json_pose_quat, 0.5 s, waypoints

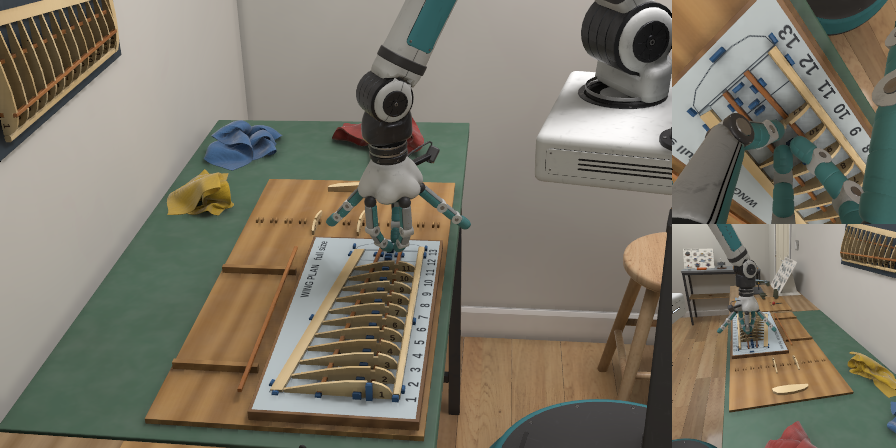R 374 285 81, -2 -4 -100, -17 99 -4, 11, tips 0 -13 146, 112 -36 130, 8 11 146, -9 11 147, -111 -36 131. Base. Camera -86 1622 840, 34 -82 -46, -93 -36 -5
{"arm": {"position": [0.374, 0.285, 0.081], "rotation": [0.014, 0.083, -0.996, 0.021], "gripper": 0.011, "thumb": [0.000, -0.013, 0.146], "index": [0.112, -0.036, 0.130], "middle": [0.008, 0.011, 0.146], "ring": [-0.009, 0.011, 0.147], "little": [-0.111, -0.036, 0.131]}, "base": [0.000, 0.000, 0.000]}

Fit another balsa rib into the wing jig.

{"arm": {"position": [0.417, 0.230, 0.093], "rotation": [0.017, -0.197, -0.980, 0.010], "index": [0.113, -0.037, 0.129], "middle": [0.008, 0.012, 0.146], "ring": [-0.009, 0.010, 0.147], "little": [-0.113, -0.037, 0.129]}}
